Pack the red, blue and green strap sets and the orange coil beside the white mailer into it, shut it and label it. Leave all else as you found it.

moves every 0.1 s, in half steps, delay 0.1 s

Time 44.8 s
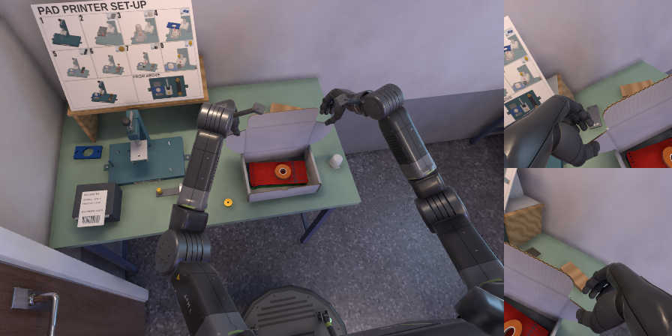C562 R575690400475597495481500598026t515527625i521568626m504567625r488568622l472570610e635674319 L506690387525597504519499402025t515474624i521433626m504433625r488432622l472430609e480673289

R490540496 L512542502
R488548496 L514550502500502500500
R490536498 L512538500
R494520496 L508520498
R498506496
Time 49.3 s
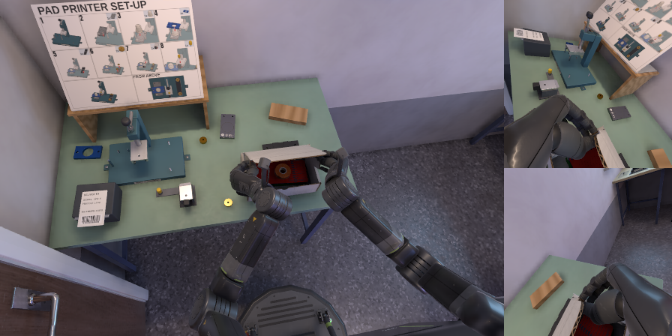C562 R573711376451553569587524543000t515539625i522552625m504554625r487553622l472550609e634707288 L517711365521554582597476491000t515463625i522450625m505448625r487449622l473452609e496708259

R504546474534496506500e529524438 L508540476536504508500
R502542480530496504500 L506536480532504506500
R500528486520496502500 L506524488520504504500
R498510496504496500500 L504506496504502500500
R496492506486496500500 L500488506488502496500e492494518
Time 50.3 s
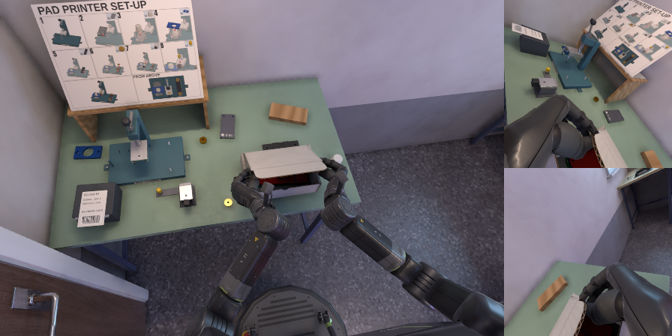C562 R574715373450545574586519547000t515539625i522552625m504554625r487553622l472550609e637710281 L517715362520544587597481487000t515463625i522449626m505448625r487449623l473452609e495710252

Rt500499500i501501500r500501500l500502500 Lt500501500i500498500l500498500
Rt500499500i500502500m500502500r500502500l500503500 Lt500502500m500498500r500498500l500497500
Rt500498500i500502500m500503500r500502500l500503500 Lt500502500i500499500m500498500r500498500l500497500
Rt500495500i500506500m500506500r500508500l500506500 Lt500505500i500493500m500494500r500498498l499493500
Rt500491500i500513500m500509500r500512499l499510500 L500498500t500508500i500486500m500492499r500486499l499484501
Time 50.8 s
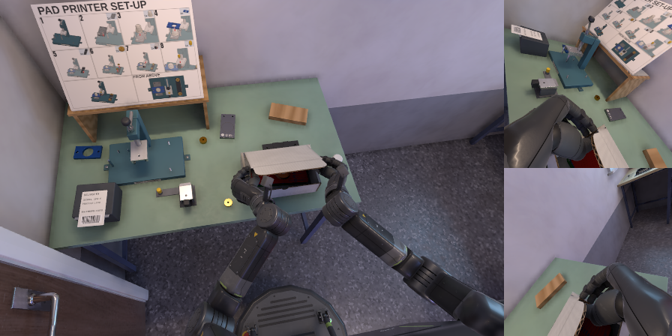C562 R574714373449547572586521547005t515536625i522555626m504557625r487556622l473553609e638709283 L517714362521547586597480487005t515466625i522446626m505445625r487446623l473449609e495710253

Ri500512499m500508500r500509499l498512501 L500498500t500505500i499484499m500490500r500486499l500489500
Ri499505500m500504501r500504500l500508500 Li499494499m500494500r501490500l500494500
Rt500499499l501505500 Lr500499500l500495500
Ri499498500r500499500 Li500503500r500502500
Rl500502500
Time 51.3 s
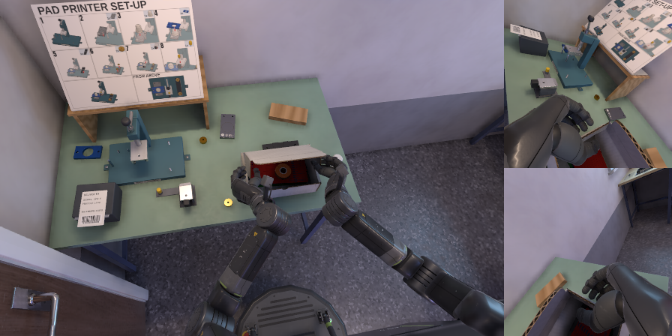C562 R573715373449547572585521548024t515528625i521567625m504566626r487567622l472566609e638709283 L518714363521547585597480487023t515472625i521433625m505435625r488432622l473436609e495710253

hold
hold
hold
hold
hold
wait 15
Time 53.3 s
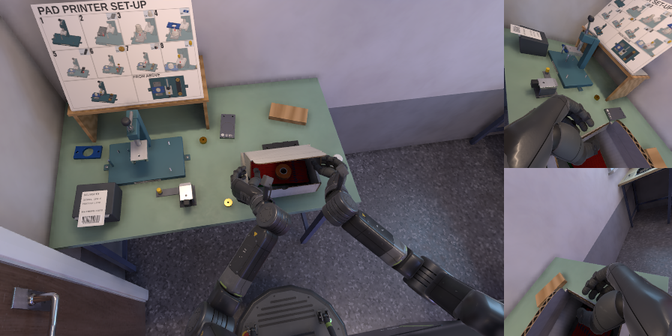C562 R574715373449547572585521548023t515528624i521565625m504566626r487566622l472568609e638709283 L517714363521547585597480487022t515472625i521435625m505435625r487434622l473432610e495710253

hold
hold
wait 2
R504476478 L504478480
R512456462 L502458462
R534454466 L480456458e472496480
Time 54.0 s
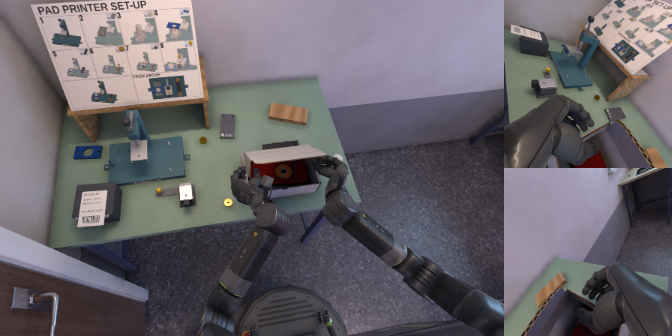C562 R574713372449547572585521548023t515528624i521565625m504566626r487566622l472568609e638709283 L518713361521547585597480487022t515472625i521435625m505435625r487434622l473432610e495710253

R550462480502500496500t500497500i500503500m500503499r500503500l500503500 L456464470500502500500t500497499i500503500m499502500r500503500l500503500e452488480
R532458486506492486500t500491500i500509500m500509499r500509500l500509500 L446464504496514500500t500496499i500501500m499500500
R500450484510484476500t500486500i500514500m500514500r500514500l500513500e524484520 L448462540492526500500t500490498i500504499m500502500
R480446484512482470500t500483500i500516500m500515500r500515500l500516500e510482532 L459468560490534500500t499500500i500501500m501500500
R472448486514482468500t500482500i500517500m500517500r500517500l500515499e500482534 L475482564490536502500t500496499i500504500m500502500
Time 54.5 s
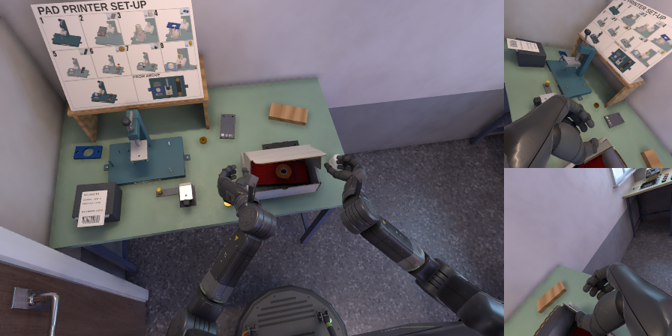C562 R581701365449549571584510553039t515520624i521574625m504574625r487575622l472577609e646707283 L508703359529550582595480478016t515467624i521437625m504435625r487437622l473435610e483705252

R470450488514482470500t500482500i500516500m500517500r500516500l500513497e496482534 L493494562490536504500t500503501i500500501
R472450490514482470500t501486501i500517500m500518500r500518500l500511496 L505500562490536504500t500498500i500501500m500501500
R474452494514482468500t500486499i500512500m500516500r500515500l500511495 L518510558490536504500t500503501i500499500
R474456498514480468500t500490498m500510500r500510500l500508496 L526516556490536504500i500499500
R474458502514480470500i500504499l500505497 L536522552490536504500
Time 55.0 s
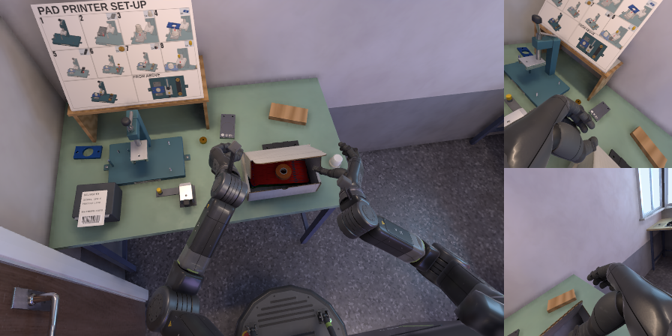C562 R573688362453555569572479566094t515494625i521602625m504602625r487602622l472599605e645702292 L507702375552558563584478450013t515466624i521439625m504437625r487437622l473435610e475695263

R474460506514482470500 L544524550490536504500
R472464510514482470500e498468538 L554528546488536506500
R470468512514482468500e500466538 L564530545488536506500
R470470516514482468500e498468536 L572534543488536506500
R468474518514482470500e496468534 L578536541488536506500
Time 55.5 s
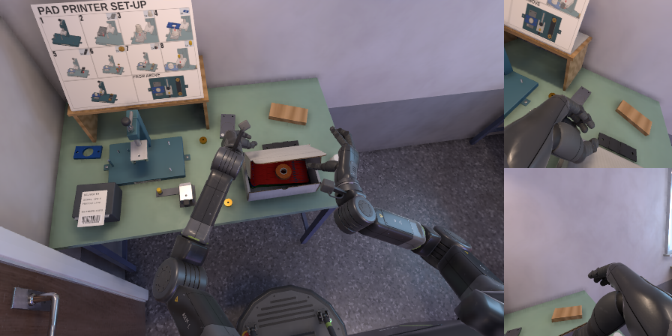C562 R565679365458559569550452572096t515488623i521606624m504606625r487607622l472604602e645695302 L520709388567565536564475428016t515469624i521438625m504437625r487437622l473435610e479687278

R466478522516484470500 L584536537488536506500
R464480526516484468500 L588532533488534506500
R462484528514482468500 L578528525490528506500
R460488530514482470500 L560520517494520506500
R454494534516484468500 L534510508496512504500
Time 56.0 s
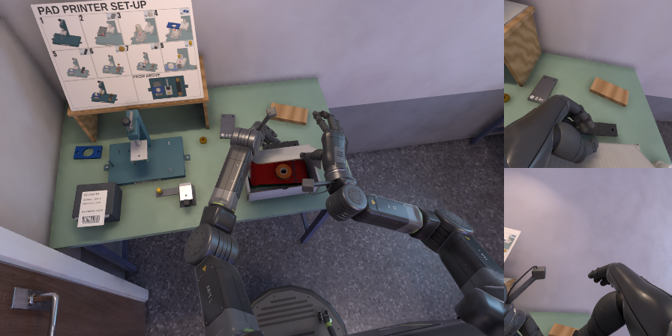C562 R556674372465561571522431570096t515488623i521606624m504606625r487607622l472604602e643687310 L541719396571571507541468414016t515469624i521438625m504437625r487437622l473435610e497677294

R450498536516484468500e478464530 L512502500
R450500536514486470500e476464528
R454502532510488476500e474472522
R472502518506492486500
hold
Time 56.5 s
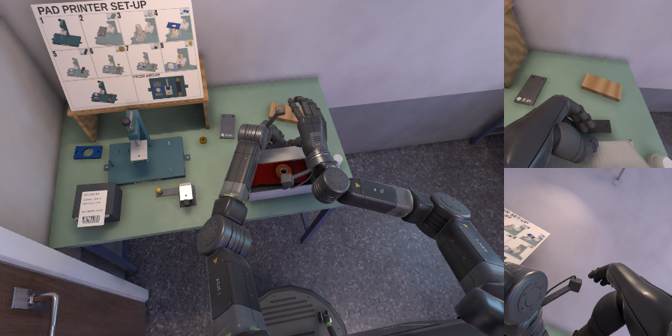C562 R544674382472560575492421561096t515488623i521606624m504606625r487607622l472604602e637678317 L545721397570572502536467413016t515469624i521438625m504437625r487437622l473435610e503675297

hold
hold
hold
hold
Rt500499500i500502500
Rt500494497i500508496m500504497r500502499l500501500
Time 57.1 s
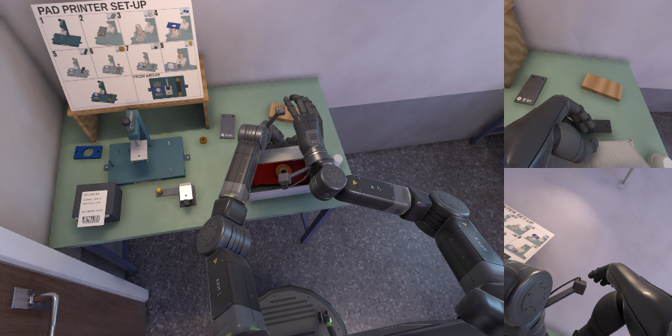C562 R543674383472560575490421560096t515488623i521606624m504606625r487607622l472604602e636678317 L545721397570572502537467413016t515469624i521438625m504437625r487437622l473435610e502675297

Rt500486492i500517490m500510493r500508495l499505497
Rt502482488i500520487m500519487r501515490l499510493
Rt501484488i500518486m500519487r501516489l498516486
Rt504489491i500510490r500515488
Rt499495495i500505494m500506495r500510492
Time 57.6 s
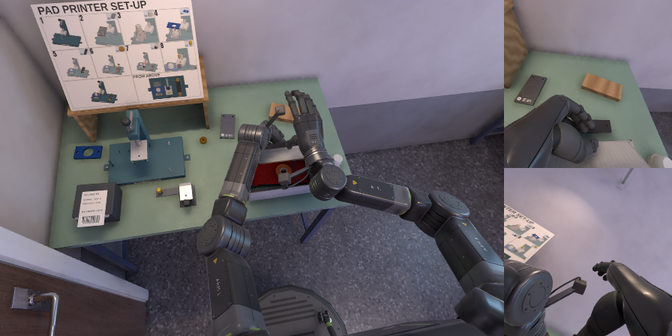C562 R543674383472560575490421560096t516469611i521625613m504624613r488621613l471615594e636678317 L545721397570572502537467413016t515469624i521438625m504437625r487437622l473435610e502675297

Rl499505495
Rt497500499r500502498
R500498496 L500502496
R502500492l500502497 L500514494
R502504490 L500520494
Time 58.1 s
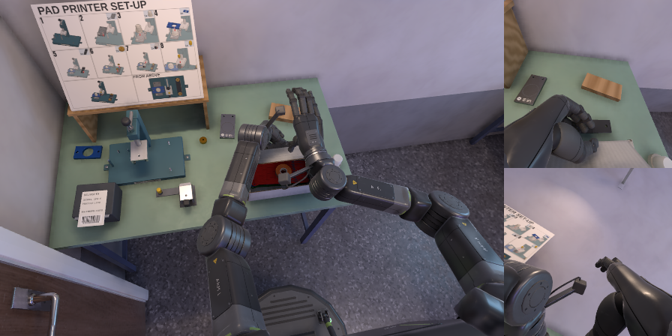C562 R543674383472560575490421560096t515464606i521630607m504630608r488631604l470623586e636678317 L545721397570572502537467413016t515469624i521438625m504437625r487437622l473435610e502675297

R502506488 L502518494
R502506486 L502514494
R502508484 L500508496
R504516476 L500506496
R508530464 L500508496
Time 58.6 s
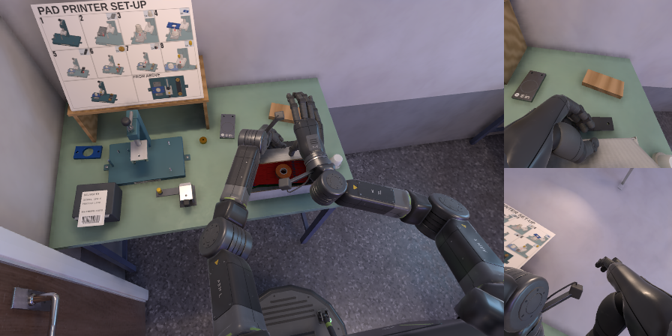C562 R543676380472560575490421560096t515464606i521630607m504630608r488631604l470623586e637680316 L545726397570572502537467413015t516468624i521438625m504437625r487437622l473435610e503677296

R508540454502500502500t501499500e514526480 L502510496t498501500
R508546452 L502506498
R508550454502500500500t501499499 L500504498
R508552456504500500500 L500502498
R508556460504502502500 L500502498
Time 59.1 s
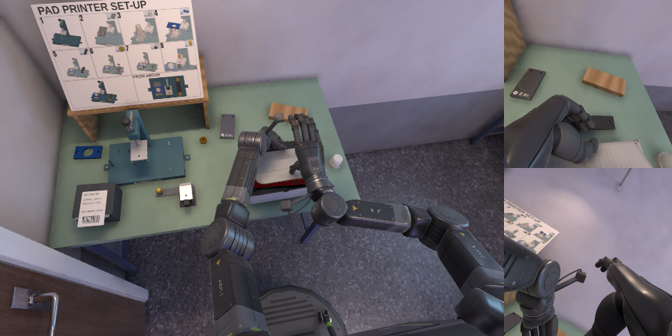C562 R545687369471559575490420559096t515464607i521630607m504630608r488631604l470623586e640687310 L545728396570572502537467413016t515469624i521438625m504437625r487437622l473435610e504677296

R506558466t500498498e508526474 L500502498
R504562472502500502500e506522478 L500502498
R504562476504500502500e504522476 L500504498t500499500
R504564478e502524474
R504558480502500500500t500498499e500520478 L500504498
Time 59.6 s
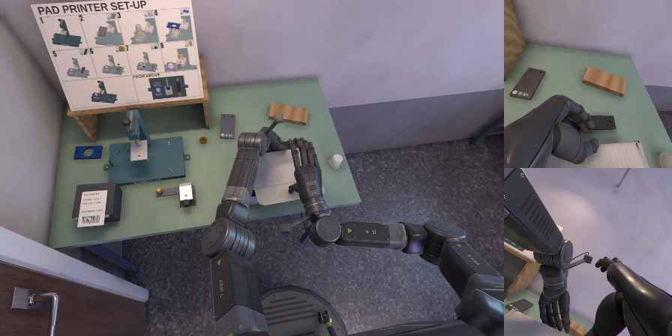C562 R547703361471556577492418557096t515464606i521630607m504630608r488631604l470623586e642694303 L545729396570572502536467413017t516470624i521438625m504437625r487437622l473435610e505677297

R504554486502500502500e498516482
R502548492502500502500 Lt498498500
R500542498504500502500t500498498
R500542500 Lt498497499
R502544500504500502500t500498498 Lt498497499
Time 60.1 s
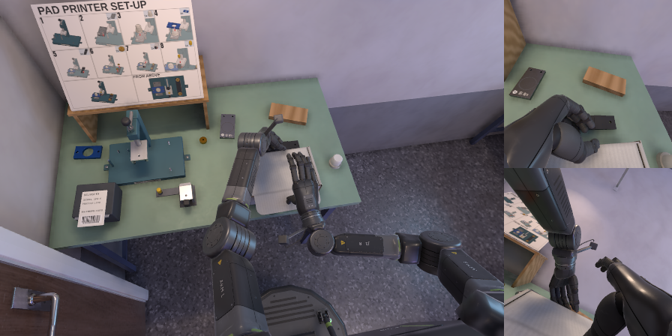C562 R548716358470554579493417555096t515464607i521630607m504630608r488631604l470623586e642698298 L545729396570572502536467413017t516470625i521438625m504437625r487437622l473435610e505677297

R502546500t500496497
R502546498506502502500t498495496 Lt498497499
R502542500t497495496
R504536500508502502500
R506530498510502504500t498498498 Lt497498500
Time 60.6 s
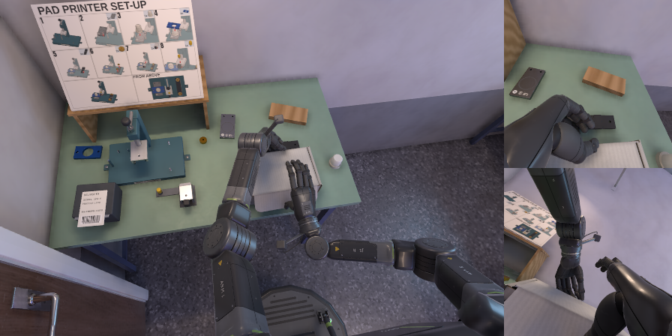C562 R548725357469552580495416553096t515463606i521630607m504630608r488631604l470623585e639701295 L545729396570572502536467413016t516469624i521438625m504437625r487437622l473435610e506677297

R508524498512502504500t500498497
R504502500514502506500t500499497e490500502
R504494502512502506500t498499498 L500504496
R502486508510502504500t498499498 Lt496500499
R504482512506504506500 L500502496
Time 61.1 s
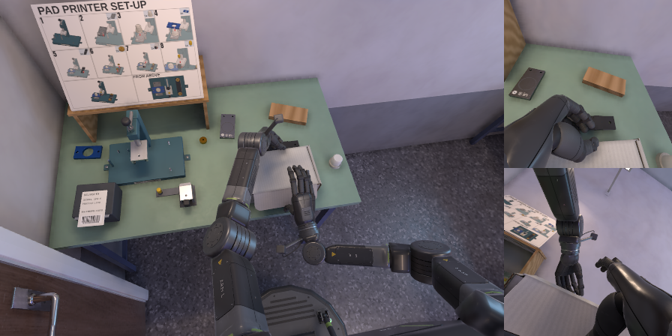C562 R549729356468545583499412547096t514463605i521630607m504631608r488631604l470624585e638703294 L545729397570572502536467413014t516467624i521438625m504437625r487437622l473435610e506677297

R508480516500506514500 Lt495503500
R510476522492508514500 L500500496
R506470528486508508500t501498498 L500498494t496503501
R502468530482506502500 L500498494t496503501l499502499
R500468532478504498500 L500498494t496504501r500502499
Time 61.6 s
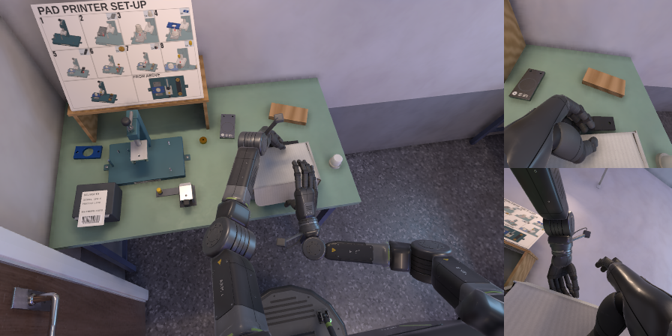C562 R550725360469547583508415552096t513463605i521630607m504631608r488631604l470624585e638702294 L545728397570572503536468413014t515467624i521438625m504437625r487435622l473433610e505677297

R498470532476504494500t501499498 L500498494r500503499l500504499
R496474532474504492500 L500498494t496505501
R496476528472504492500t501499498e492480528 L500496494r501503499l500505499
R496480522472502492500 L502496494t496505501r501503499
R498484520474502494500 Lt496505500
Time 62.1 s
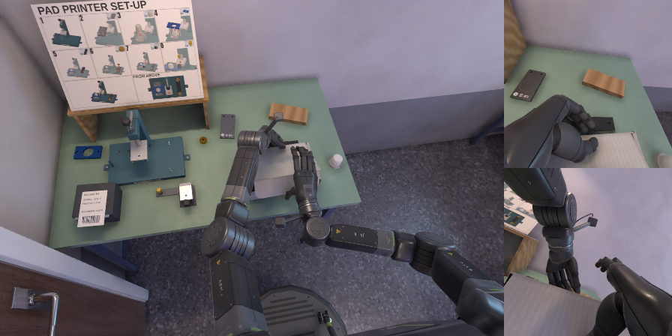C562 R550721366474567569506430571096t514463605i521630607m504631608r488631604l470624585e638699299 L545727397570572503536468413015t515467624i521438625m504437625r487436622l472434609e504677297

R498488516474504494500t502499498 L502498494t497505500
R500494514474504492500 L502498494r500502500l501504500
R500500514474504492500t503499498
R500500512480504494500 L502498496t498504501
R500496506490502498500 Ll501503499
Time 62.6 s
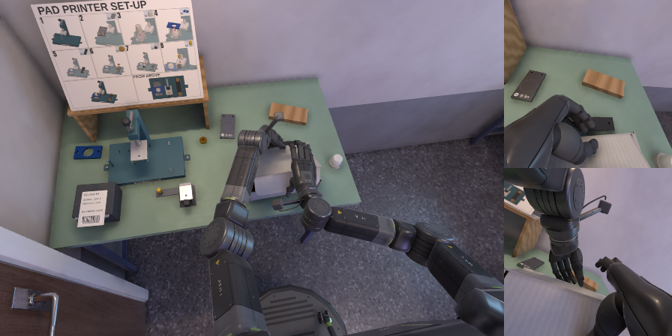C562 R549721369481584550504449586096t514463605i521630607m504631608r488631604l470624585e635695303 L545726397570572503536468413017t514470624i521438625m504437625r488438622l472435609e504677296

Lt498503501
Lr499500500l501503499
Lt499502500l501502500
Rt502499499 Lt499501500
Rt500501502i500499501
Rt501504505i500496505m500498502r500500501 Lr500500499
Rt501509510i500489511m500492508r500495505l500499501 Lt500500501r501500499
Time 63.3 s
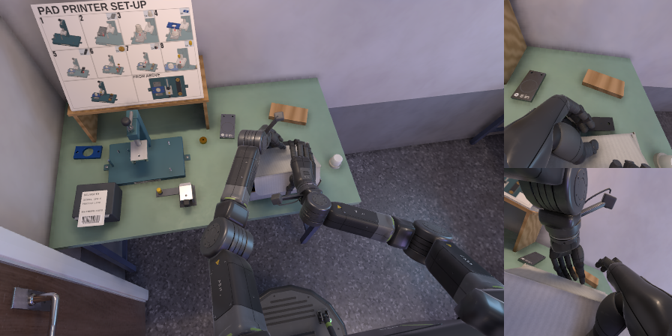C562 R549721370482587546504454588096t515463605i521630607m504631608r488631604l470624584e634695304 L545726397570572502536468413018t514471625i521438625m504437625r487438622l473436609e504677297

Rt496519514i500483513m500488511r500489510l501494507 Lt500499500
Rt497522514i500482511m500480514r500480514l501488512 Lr501500500
Rt501518510i500487506r500486510l501487512
Rt505514506i500492503m500489505 Ll500502499
Rt504512505r500494503l500495504
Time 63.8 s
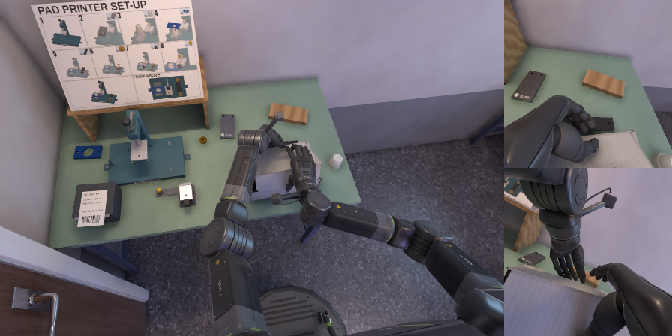C562 R549721370482587546504454589096t512479619i521609623m504611624r488613618l471613596e634695304 L545726397570572502536468413016t516469625i521438625m504437625r488437621l473435609e504677297

Rt505511504i500499501l501495503 Lr499500500
Rt505511504
Rt503509503
Rt502508502l500499501 Lr500501500
Rt501507502
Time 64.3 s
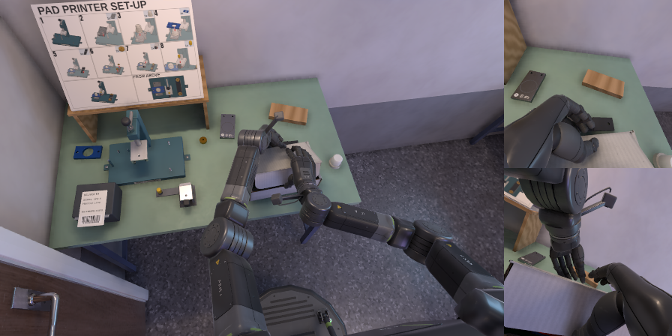C562 R549721370482587546504454588096t516488623i521606624m504607625r488607621l472605602e634695304 L545726397570572502536468413016t516468624i521438625m504437625r487436621l473435609e504677297

hold
Lt497502500r500501500l500503500
Rt500505501
Rt500504501
hold
Rt500503501 Lr501501500
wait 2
Lr500501500
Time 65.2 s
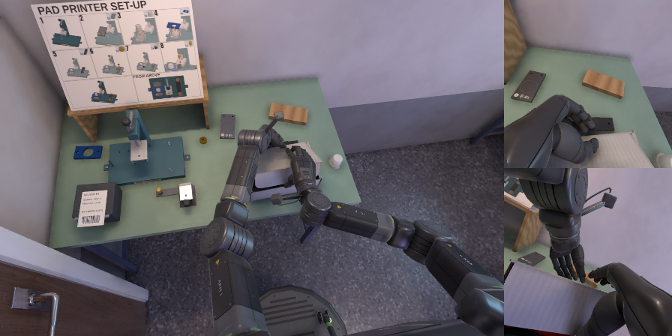C562 R549721370482587546504453588096t515489623i521606624m504607625r488607621l472604602e634695304 L545726397570572503536468413016t516469624i521438625m504437625r488437622l473435609e504677297

Lt497501500
Rt500504501
Lt496501500
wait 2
Ll500502500
Lr499501500
hold
Lt496502501r500501499
hold
Rt501504500
Ll501502499
hold
Lt496502500r499500500
Lr500499500
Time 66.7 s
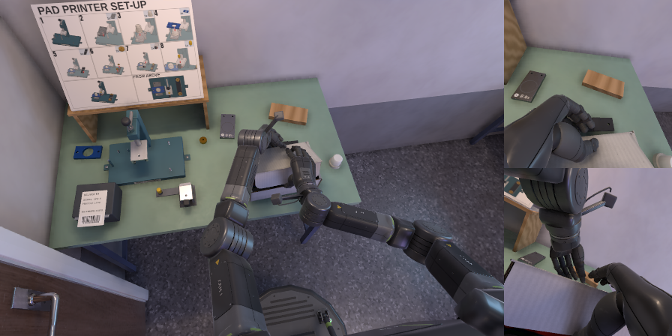C562 R549721370482587547504453588096t515491623i521606624m504607625r488607621l472604602e634695304 L545726397570572503536468413016t515468625i521438625m504437625r487438621l473436609e504677297

Lr501500500
Lr501500500l500501500
hold
Lt497503499
Rt500503501
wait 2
Lt499500500i500501499l499500500
Lt500495499i500504499m500501500
Lt501491498i500505498m500502499
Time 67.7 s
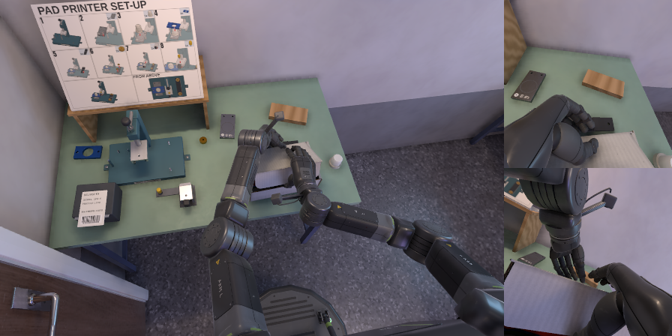C562 R549721370482587547504453588096t515489623i521606624m504607625r488607621l472604602e634695304 L545726397570572503537468413016t515469624i521438625m504437625r488437621l473435609e504677297

Lt501491498r500501500l500501500
Lt501495499
Lt499507502i500495502m500499501r499500500l499501500
Rt501503501
Lt499507502
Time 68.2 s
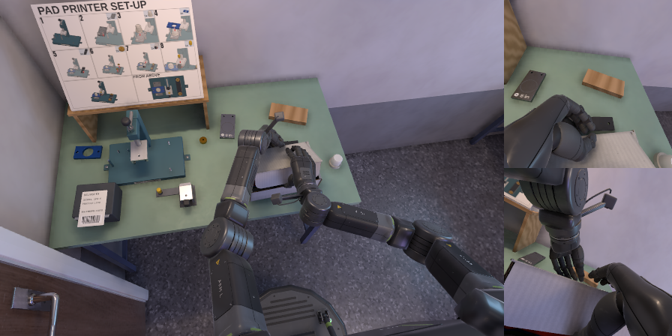C562 R549721370482587547504453588096t515490623i521606624m504607625r488607621l472604602e634695304 L545726397569572502536468413006t516462622i521442624m504439624r488437621l473435609e504677297

hold
Lt499504501r500501500
Lt499504501
Lt499505501
hold
Lt498505502r501501500
Rt501503500 Lt498505502
Lt498506501
Rt501503501 Lt498506501l498501500
hold
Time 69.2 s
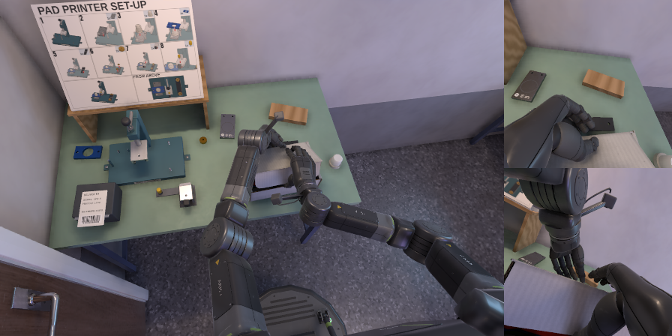C562 R549721370482587547504453588096t516491623i521606624m504607625r488607621l472604602e634695304 L545726397570572502537468413014t516467625i521438625m504438625r488437622l473435609e504677297

Lt497505501
hold
hold
hold
Rt500503500 Lt496505500
hold
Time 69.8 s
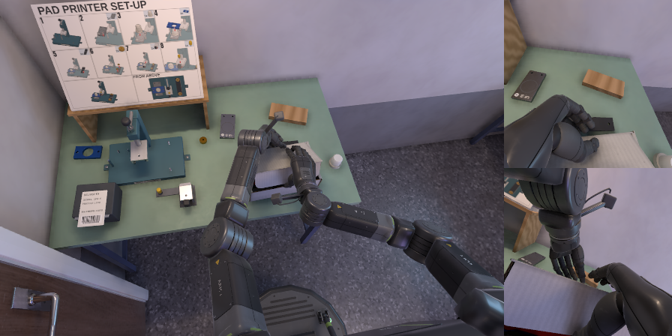C562 R549721370482587547504453588096t516490623i521606624m504607625r488607621l472604602e634695304 L545726397570572503537468413016t516469625i521438625m504438625r488437622l472435609e504677297

Rt500503501
hold
Rt500503501
Lr499500500
hold
Lt496504501
hold
Ll500501500
Rt501503501
hold
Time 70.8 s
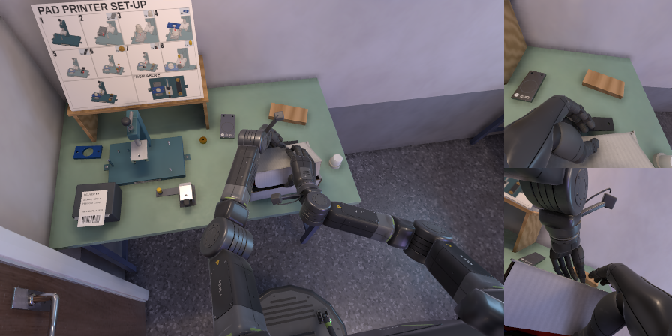C562 R549721370482587547504453588096t515489623i521606624m504607625r488607621l472604602e634695304 L545726397570572503537468413016t515469624i521438625m504438625r487437622l472435609e504677297

Lt495504501l500501500
hold
Rt501503500
hold
Rt501503501 Lt495504500l501501500
Rt500503501
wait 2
L502502494500500500500
hold
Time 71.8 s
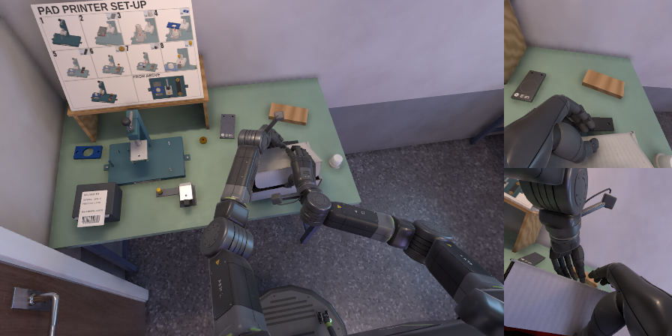C562 R549721370482587547504453588096t515489623i521606624m504607625r488607621l472604602e634695304 L545726397570572503537468413016t515469625i521438625m504438625r487437622l473436609e504677297

hold
Ll500500499
hold
hold
Lr501500500
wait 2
Lt495505500
hold
Ll500501501
Rt501503501 L500502496
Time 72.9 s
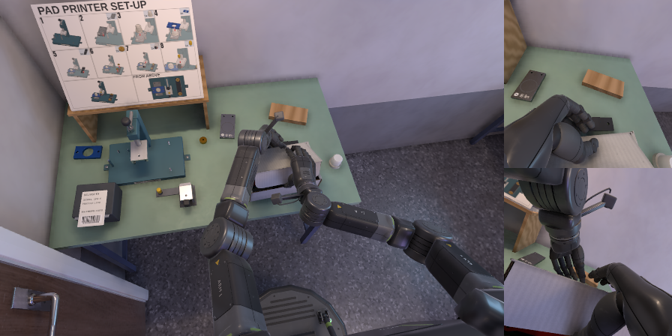C562 R549721370482587547504453588096t515490623i521606624m504607625r488607621l472604602e634695304 L545726397570571503537468413016t515469624i521438625m504438625r488437622l473435609e504677296

hold
hold
hold
hold
hold
Lt495504501l500500499
hold
Rt500503500
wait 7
Lt495504500
hold
hold
hold
hold
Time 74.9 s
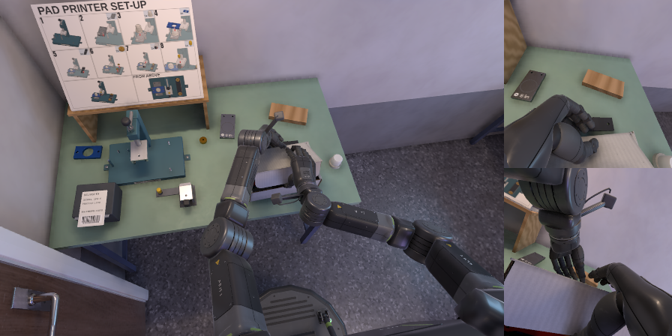C562 R549721370482587547504453588096t515490622i521606624m504607625r488607621l472604602e634695304 L545726397570571503537467413016t515469624i521438625m504438625r488437622l473435609e504677297

Ll500500501
hold
hold
hold
Lt495503501
hold
hold
Rt501502500
hold
hold
Lt495504500
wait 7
Rt500501501
hold
hold
